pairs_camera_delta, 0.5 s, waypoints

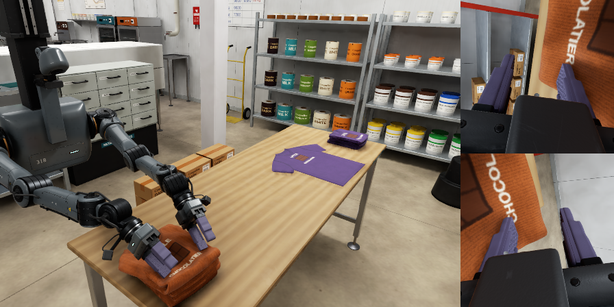R -166 303 827, 73 66 -17, 42 -63 -65, 52. L -72 261 927, 50 76 -41, -42 63 66, 52. Base. Camera 730, 2 -92 -40

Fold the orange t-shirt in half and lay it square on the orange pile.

R: position x=+1 y=-6 z=-2 | L: position x=+1 y=-6 z=-2 | base forward=+0 left=+0 turn_left=+0.0
